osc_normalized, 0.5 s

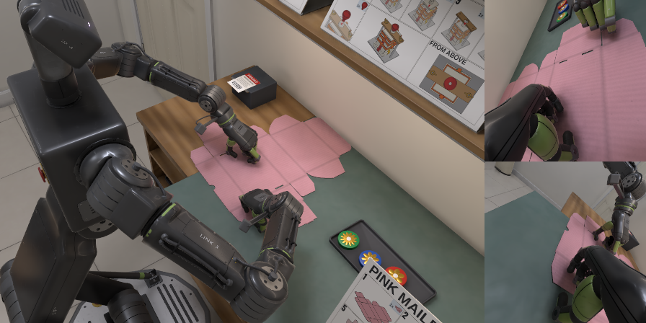R 374 -142 798, 1 14 -99, 0 99 14, 21, tips 16 22 105, 17 73 107, 6 44 74, -10 40 66, -21 39 60. L 468 66 797, 1 0 -100, -52 86 0, 21, tips 16 -22 105, 17 -72 106, 6 -44 74, -10 -40 66, -21 -39 59. Base. Camera -70 -857 1893, 35 60 -72, 86 -51 -1

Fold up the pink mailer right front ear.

[0.000, 0.053, 0.007, 0.000, 0.000, 0.000, 0.54, -0.001, 0.000, 0.011, 0.000, 0.000, 0.000, 0.000, 0.000, 0.000, 0.000, 0.000, 0.000, 0.000, 0.000, 0.000, -0.002, 0.002, -0.005, 0.000, 0.000, 0.000, 0.53, -0.001, 0.004, 0.009, -0.001, -0.008, 0.009, 0.000, 0.000, 0.000, 0.000, 0.000, 0.000, 0.000, 0.000, 0.000, 0.000, 0.000, 0.000]
